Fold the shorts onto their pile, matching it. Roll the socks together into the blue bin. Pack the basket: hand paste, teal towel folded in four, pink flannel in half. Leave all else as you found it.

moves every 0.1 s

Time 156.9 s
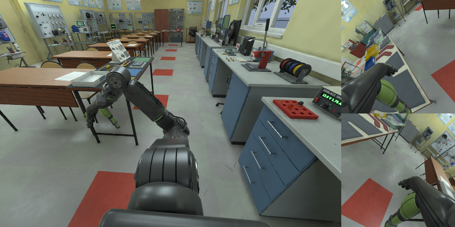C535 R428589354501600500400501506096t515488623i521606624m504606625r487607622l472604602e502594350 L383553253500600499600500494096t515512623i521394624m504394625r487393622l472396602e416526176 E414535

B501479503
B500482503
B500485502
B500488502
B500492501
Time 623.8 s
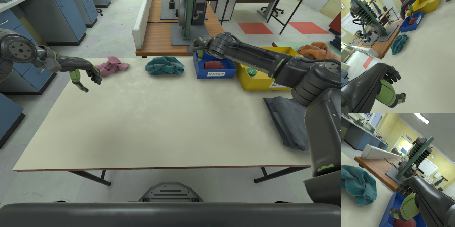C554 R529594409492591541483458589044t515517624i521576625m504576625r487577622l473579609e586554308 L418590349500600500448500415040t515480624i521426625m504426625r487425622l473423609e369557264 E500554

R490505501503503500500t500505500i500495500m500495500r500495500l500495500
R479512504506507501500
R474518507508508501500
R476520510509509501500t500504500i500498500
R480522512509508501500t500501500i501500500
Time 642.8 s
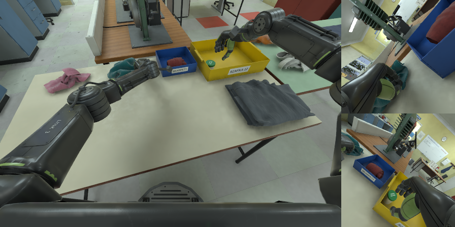C554 R555587400493598516462483591040t515519624i521574625m504575625r487575622l473577609e598547301 L455623413468590530526539412000t515453620i520445624m504445624r487447621l472446609e438575311 E500554

L498486489501505495500i500506498l500501500
L496483485501506494500m500503499
L497483482501507495500l500501500
L497488483501506496500t500506504i500502501m500502501r500505500l500505500
Lm500502501
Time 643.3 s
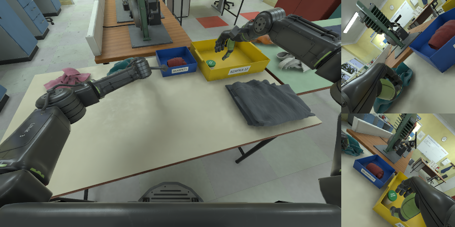C554 R555587399493598516462483591040t515519624i521574625m504575625r487575622l473577609e599547300 L455616405479591535519539410000t514456622i521446625m504447625r487450622l472449609e420574308 E500554

Li500504500m500503501
Lt501499501i500506499m500504500
L500498500t501511500i500493500m500488500r500487500l500489500
L500496502499499499500t501519500i501480500m500480501r498473502l499476501
L500496505498499499500i500480500m500481500r500478500l500478500
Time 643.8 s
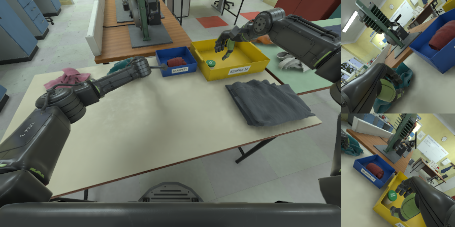C554 R555587399493598516462483591040t515519624i521574625m504575625r487575622l473577609e599547300 L455616406480592534520537409020t515471624i521437626m504435626r486436623l471436610e420574307 E500554

L500496506497499499500m500488500l500487500
L500496507497499499500r502496498l501493499
L500497507497498498500
L500498507497498498500
L500498507497498498500r500499500
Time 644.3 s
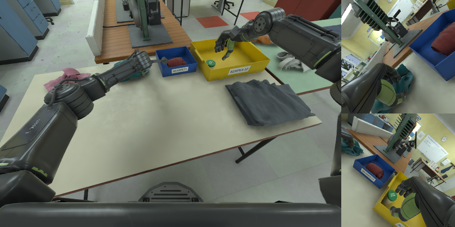C554 R555587399493598516462483591040t515519624i521574625m504575625r487575622l473577609e599547300 L456615410482594527523531408036t515478624i521428626m504428625r488428621l472425609e426572310 E500554

L499498507497498499500t500505500i500495500m500495500r500494500l500495500
L500500507497499500500
L500502507496499500500
L499504506496498499500
L499505504496498499500
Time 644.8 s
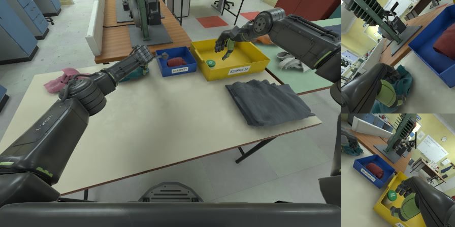C554 R555587399493598516462483591040t515519624i521574625m504575625r487575622l473577609e598547300 L456616414482596520527524407045t515483624i521423626m504423625r488422621l472420609e436569312 E500554

L499506501
L499505499
L499506498500500500500
L499506498
L499506498
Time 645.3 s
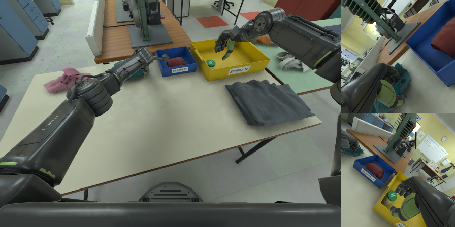C554 R555587399493598516462483591040t515519624i521574625m504575625r487575622l473577609e599547300 L456620415482597518527522406045t515483624i521423626m504423625r488422621l472420609e440570312 E500554

L499505498
hold
hold
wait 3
L499500497
hold
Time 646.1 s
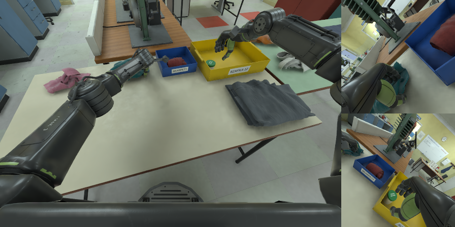C554 R555587399493598516462483591040t515519624i521574625m504575625r487575622l473577609e598547300 L456621415482597518527523406045t515483624i521423626m504422625r488422621l472420609e441570312 E500554

hold
hold
L498500498498500499500
L498501499497500499500
L499501499497500498500
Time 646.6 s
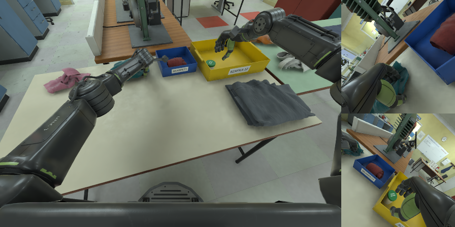C554 R555587399493598516462483591040t515519624i521574625m504575625r487575622l473577609e599547300 L456622415483597516527520406045t515483624i521423626m504423625r488422621l472420609e442570312 E500554

L498501498497500498500
L497500499497500498500
L498501499497501498500
L498502498497501498500
L497502496497500498500e535488498
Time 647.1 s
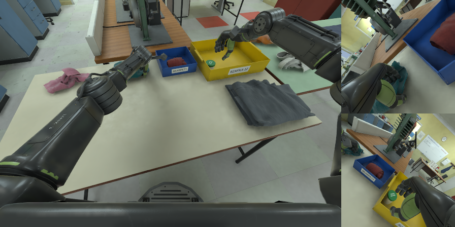C554 R555587399493598516462483591040t515519624i521574625m504575625r487575622l473577609e598547300 L455623415487599511527514405045t515483624i521423626m504423625r488422621l472420609e449567312 E500554

Le531489497
Lr499500501
L498502496
R498498499
Lr500501500
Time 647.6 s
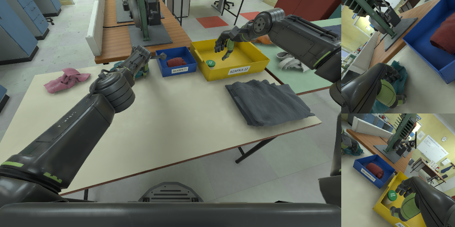C554 R555587399493598516462483591040t515519624i521574625m504575625r487575622l473577609e598547300 L455623415488599510527513405046t516483624i521423626m504422625r487422622l472420609e458564312 E500554

L498502497r500504500l500504500
L498502498t500493499i500504499m500502500r500506500l500506500e483507502
L497503498501499499500t500486498i500508499m500503500e474513503
L497503498502499499500t501481496i499510498m500505499e476511502
L498502498502500500500t501484497i499509499m500505500r500504500l500503500e485507500
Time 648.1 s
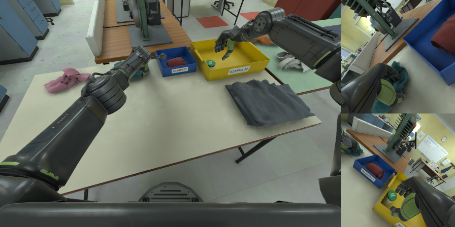C554 R555587399493598516462483591040t515519624i521574625m504575625r487575622l473577609e598547300 L455623416488599511527514405030t516472622i521429625m504425624r487427622l472426609e450567312 E500554

L499502497502500500500t501489498i500508499m500506500r500505500l500504500
L499502496t500493499i500506499r500505500l500504500
L499502496501500500500t500494499i500507499m500506500r500506499l500505500
L499502496502500500500t500493498i500507498m500506499r500506499l500504500
L499502496502499500500i500507499l500504500
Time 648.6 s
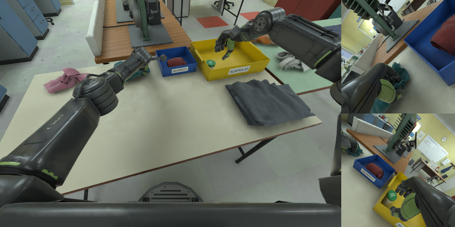C554 R555587399493598516462483591040t515519624i521574625m504575625r487575622l473577609e598547300 L455623416486598515527519405017t517464621i521435624m504430625r487432622l472432609e444569312 E500554

L499503496502499500500t500492498i500507499m501506499r501505500l500503500
L499502497502500500500
L499502497502500500500t500492498l500502500
L499503497502500500500t500491497i499507498m500506499r500504499l500502500
L499503497502500500500r500504499
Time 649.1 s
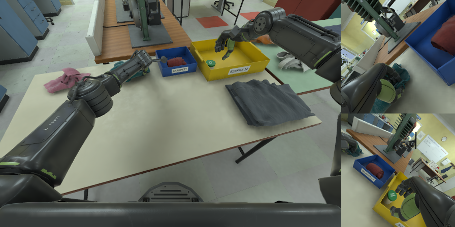C554 R555587399493598516462483591040t515519624i521574625m504575625r487575622l473577609e598547300 L455623416486597519527523406014t517463622i521436625m504432625r487435622l472435609e440571312 E500554

L499503497502500500500i500508498m500506499l500502500
L499503497502500500500t500491497i500508498
L499503498502500500500
L499503499502500501500r500504500
L498503500502500501500t500490497m500506499
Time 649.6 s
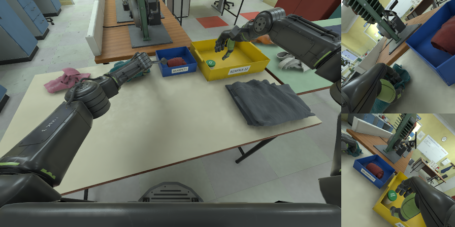C554 R555587399493598516462483591040t515519624i521574625m504575625r487575622l473577609e598547301 L455623416484596524526527407013t517463622i521437625m504433625r487436622l472437609e438572312 E500554

L498503500502499500500l500501500
Li499508498
Lt500490497
Li500509497m501505498r501503499l500501500
hold
Li500509497
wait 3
L499492496503502500500
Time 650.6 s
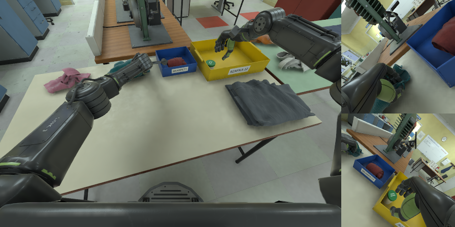C554 R555587400493598516462483591040t515519624i521574625m504575625r487575622l473577609e598547301 L455623417484595525527529408011t517462622i521437625m504435625r488438622l472438609e438572312 E500554

L498481492506504499500
L497475490507504499500
L497472488507504499500
L498471485507504499500t500493498i499508498m500503499
L498471483506505499500t500495499i499507499e469492493
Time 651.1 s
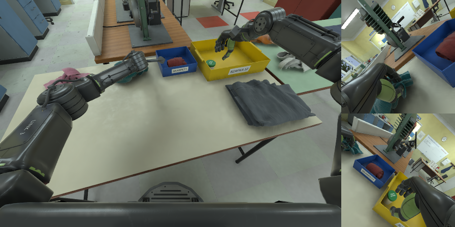C554 R555587399493598516462483591040t515519624i521574625m504575625r487575622l473577609e599546300 L454611412487592537521539410010t516462622i521437625m505436624r488439622l472439609e420571308 E500554

L498472481505505499500t500493498i500508498e471492492
L497472478506505500500t500490497i500509497m500504499r500502500l500501500e470492490
L497473476506505500500t501488496i500510497m500504499r500503500l500502500
L496473474506505499500
L496472473506505499500m500504499
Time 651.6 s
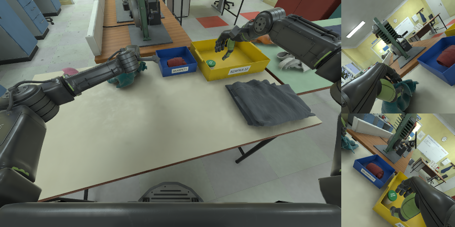C554 R555587399493598516462483591040t515519624i521574625m504575625r487575622l473577609e599547300 L454596400491587549512549414009t516461622i521439625m504437625r488441622l472440609e404567302 E500554

L496473473506505499500
L497472473506505500500t500488496i499510497m500504499
L496473473506505500500r500502499l500501500
L496472474506505500500m500504499e478489485
L495472474505505500500m500505499r500503499e480490485
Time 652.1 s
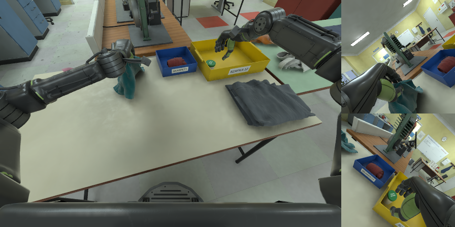C554 R556587399493598516462483591040t515519624i521574625m504575625r487575622l473577609e599547300 L452582386497581559505559419008t517461622i521439626m504438625r487442622l472441609e391564294 E500554

L495473474505505500500i499511496m500505498e482491485
L495475475505504499500t500488496l500501500
L495474475505504499500
L495474475505504500500i500510497
L495476475505504500500
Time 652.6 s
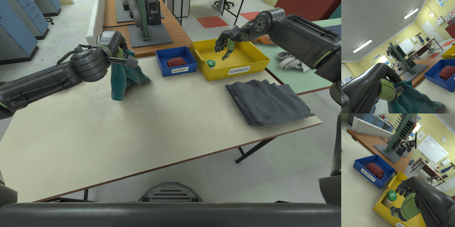C554 R556587399493598516462483591040t515519624i521574625m504575625r487575622l473577609e599547300 L450568373502575566499566425006t516460622i521440625m504438625r487443622l472442609e381560285 E500554

L495477476505504500500
L495478478505504500500t500488495m500505498
L495479479505503500500r500502500
L495480479504503500500
L496483481503503500500
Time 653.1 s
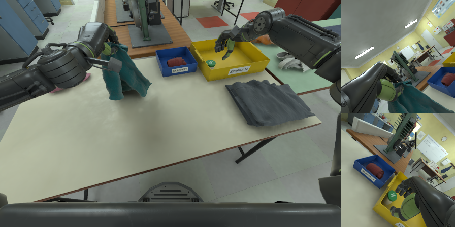C554 R556587400493598516462483591040t515519624i521574625m504575625r487575622l473577609e599547301 L447557361507569573494573432006t517460622i521440625m503438625r487443622l472442609e374557276 E500554

L498489489502502500500t500488496
L499496496
hold
Li499511496m501506498l500501500
Lt500488495r500502499
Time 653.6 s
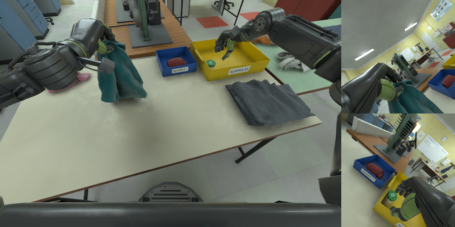C554 R556587400493599516462483591040t515519624i521574625m504575625r487575622l473577609e599547301 L447554359508567573493574433006t517460623i521440626m503438625r487443622l472442609e373556273 E500554

hold
hold
L501498500
Le501498502
hold
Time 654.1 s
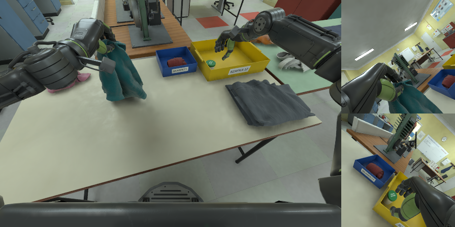C554 R556587400493598516462483591040t515519624i521574625m504575625r487575622l473577609e599547301 L447554359508567573493574433006t517460622i521440625m504439625r487444622l472443609e373555274 E500554

hold
hold
hold
hold
hold
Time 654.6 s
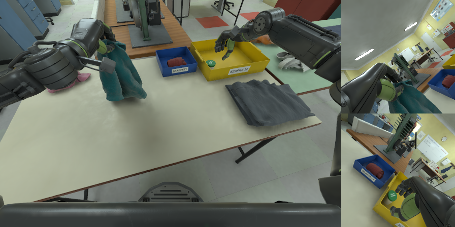C554 R556587400493598516462483591040t515519624i521574625m504575625r487575622l473577609e599547301 L447554359508567573493574433006t517460622i521440625m504439625r487444622l472443609e373555273 E500554

hold
hold
hold
hold
hold
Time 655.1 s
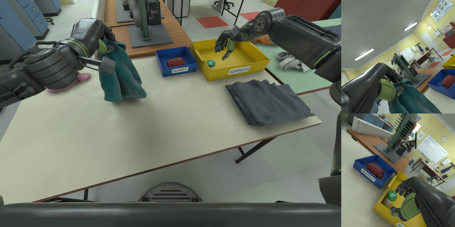C554 R556587400493598516462483591040t515519624i521574625m504575625r487575622l473577609e599547301 L447554359508567573493574433006t517460622i521440625m504439625r487444622l472443609e373555273 E500554

hold
hold
hold
hold
hold
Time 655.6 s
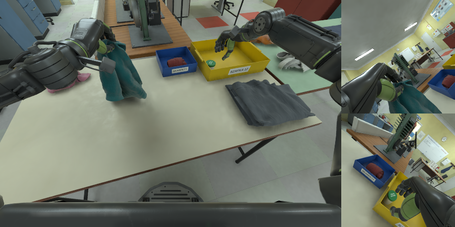C554 R556587400493598516462483591040t515519624i521574625m504575625r487575622l473577609e599547301 L447554359508567573493574433006t517460622i521440625m504439625r487444622l472443609e373555273 E500554

hold
hold
hold
hold
hold
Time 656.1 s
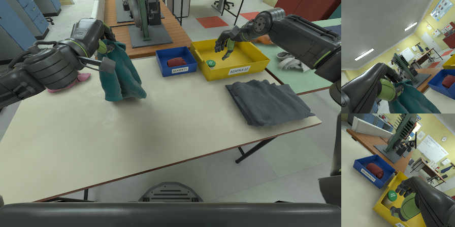C554 R556587400493598516462483591040t515519624i521574625m504575625r487575622l473577609e599547301 L447554359508567573493574433006t517460622i521440625m504439625r487444622l472443609e373555273 E500554

hold
hold
hold
hold
hold
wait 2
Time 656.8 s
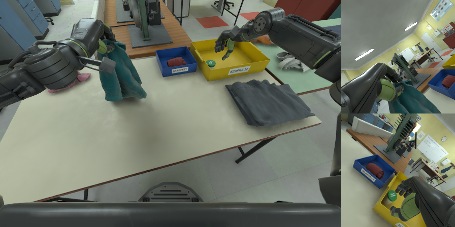C554 R556587400493598516462483591040t515519624i521574625m504575625r487575622l473577609e599547301 L447554359508567573493574433006t517460622i521440625m504439625r487444622l472443609e373555273 E500554

R496495493502498501500t500496500i500503500m500503500r500504500l500503500 L500489497503500499500
R492491487504495502500t500495500i500505500m500505500r500505500l500505500 L499479496506501499500
R490489484505494503500 L498472495508502499500
R489489483505494503500 L498470495508502499500
R488488482505493503500 L499468495508502498500e497493496
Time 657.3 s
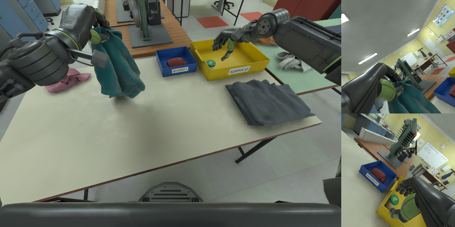C554 R551583394488597522456475586049t515515624i521579625m504579625r487579622l473582609e604547296 L446544358511559580492580441005t517460622i521440625m504439626r487444622l472443609e372554272 E500554

R488488482505493503500 L499468496509502498500e499492497
R488488481506493504500 L498467496509502499500
R488488481506493504500 L498467496509502499500
R488489482505493503500 L498469495509502498500
R489489483505493503500 L499470495508501498500
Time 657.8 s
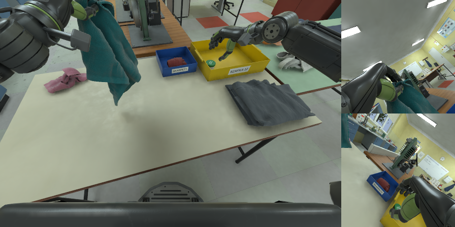C554 R544577385479593529447464577049t515515624i521579625m504579625r487579622l473582609e610548291 L446526357516545588493589455005t517459622i521440626m504438626r487444622l472443609e371551270 E500554

R490490484505494503500 L498472496507501499500
R491491486504495502500 L499476497507502499500
R494494492502497501500 L499486498
L500494498502500500500
hold
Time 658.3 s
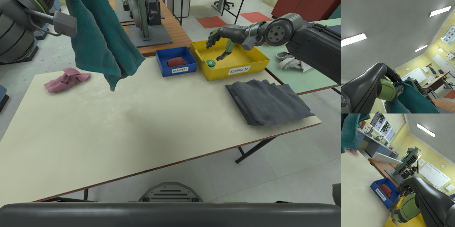C554 R540573380474591533443458570049t515515624i521579625m504579625r487579622l473582609e613549288 L445516356518537591493593463005t517459622i521440626m504438626r487444622l472443609e371550270 E500554

R500499499
hold
hold
hold
R501499499
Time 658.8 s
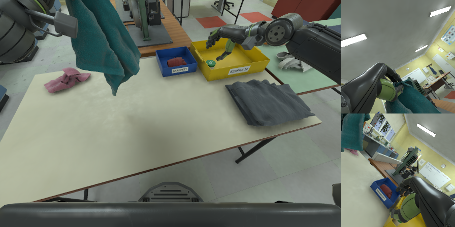C554 R540574380474591533443458570049t515515624i521579625m504579625r487579622l473582609e613549288 L445516356518537591493593464005t517459622i521440626m504438626r487444622l472443609e371550270 E500554

hold
L500499499
hold
hold
hold
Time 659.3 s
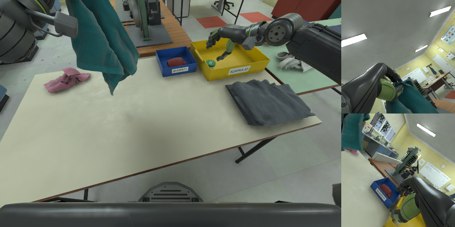C554 R540574380474591533443458570049t515515624i521579625m504579625r487579622l473582609e613549288 L445516356518537591493593464005t517459622i521440626m504438626r487444622l472443609e371550270 E500554

E501499
E510487
E524469
E534458
E529463
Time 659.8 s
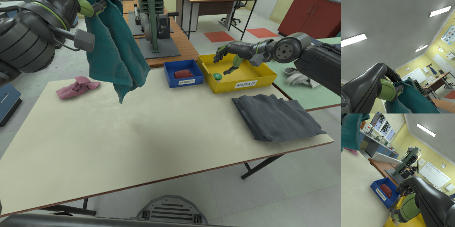C548 R552575375477591535448458575049t515515624i521579625m504579625r487579622l473582609e617551277 L455518358525537590490593464005t517459622i521440626m504438626r487444622l472443609e374551278 E504548

hold
hold
hold
hold
hold
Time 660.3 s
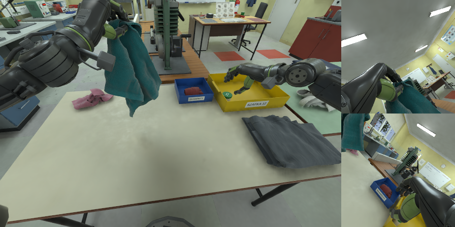C544 R561577370479591536453458578049t515515624i521579625m504579625r487579622l473582609e619553269 L463520359530537588488593465005t517459622i521440626m504438626r487444622l472443609e377553285 E508544

hold
hold
hold
hold
hold
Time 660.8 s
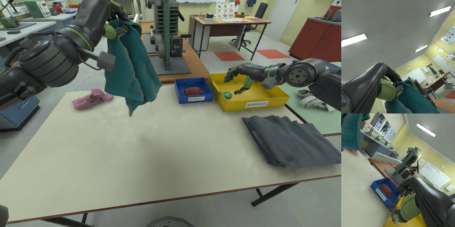C544 R561577370479591536453458578049t515515624i521579625m504579625r487579622l473582609e619553269 L463520359530537588488593465005t517459622i521440626m504438626r487444622l472443609e378553285 E508544

hold
hold
hold
hold
hold
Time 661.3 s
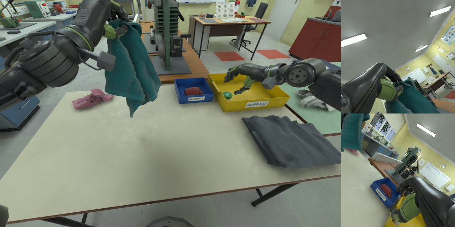C544 R561577370479591536453458578049t515515624i521579625m504579625r487579622l473582609e619553269 L463520359530537588488593465005t517459622i521440626m504438626r487444622l472443609e378553285 E508544

hold
hold
hold
hold
hold
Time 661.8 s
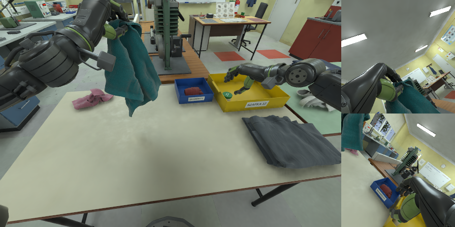C544 R561577370479591536453458578049t515515624i521579625m504579625r487579622l473582609e619553269 L463520359530537588488593465005t517459622i521440626m504438626r487444622l472443609e378553285 E508544

hold
hold
hold
hold
hold
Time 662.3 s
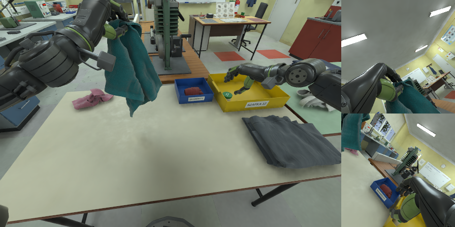C544 R561577370479591536453458578049t515515624i521579625m504579625r487579622l473582609e619553269 L463520359530537588488593465005t517459622i521440626m504438626r487444622l472443609e378553285 E508544

hold
hold
hold
hold
hold
hold
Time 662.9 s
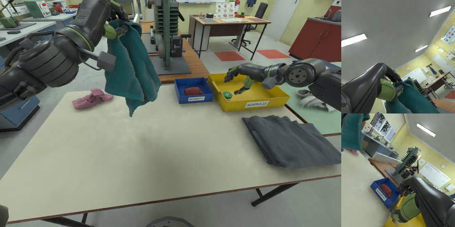C544 R561577370479591536453458578049t515515624i521579625m504579625r487579622l473582609e619553269 L463520359530537588488593465005t517459622i521440626m504438626r487444622l472443609e378553285 E508544

hold
hold
hold
hold
hold
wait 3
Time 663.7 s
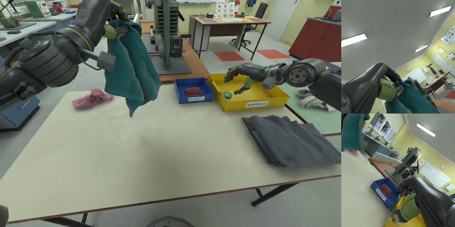C544 R561577370479591536453458578049t515515624i521579625m504579625r487579622l473582609e619553269 L463520359530537588488593465005t517459622i521440626m504438626r487444622l472443609e378553285 E508544

hold
hold
hold
hold
hold
hold
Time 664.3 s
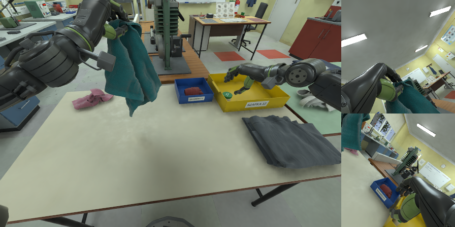C544 R561577370479591536453458578049t515515624i521579625m504579625r487579622l473582609e619553269 L463520359530537588488593465005t517459622i521440626m504438626r487444622l472443609e378553285 E508544

hold
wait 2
R497498497498500504500t500498500i500502500m500502500r500502500l500502500 L500499499500502500500
R494498496496501508500t500493500i500507500m500507500r500507500l500505501e500498499 L500498499500505500500
R493499496495501510500 L499498499500506500500
R493498496494501511500 L499498499500506500500
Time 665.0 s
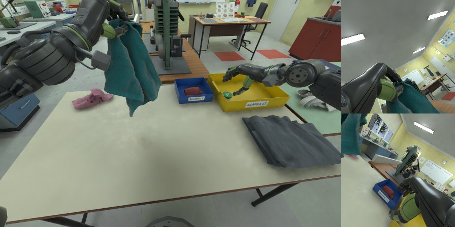C544 R558577369471590532458458580060t515510624i521585625m504585625r487585622l472587610e619552269 L463519359535537586486593466005t517459622i521440626m504438626r487444622l472443609e376553283 E508544

R492498495494501511500l500502499 L500499500500507500500
R492499495494502511500 L500499500500507500500
R491499495494502512500 L500498499500508500500
R491499495494501512500l500501500 L500498499500508500500
R491499495493501512500 L500498499500508500500
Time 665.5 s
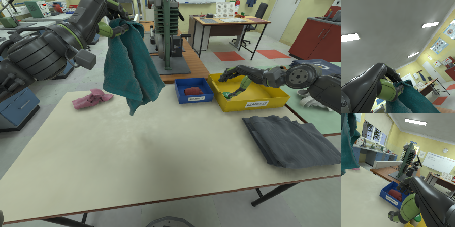C544 R553576367452585523469460586063t515508624i521586625m504586625r487586622l472589609e619555269 L464519360547537580481593467005t518459622i521440626m504439626r487444622l472443609e374553279 E508544

R491500495493502513500 L499498500500508500500
R491499494493502513500 L500498500500508500500
R491499494493502513500 L500498500500508500500
R490499494493501513500 L500498499500508500500
R490500494493501513500 L500498499500509500500
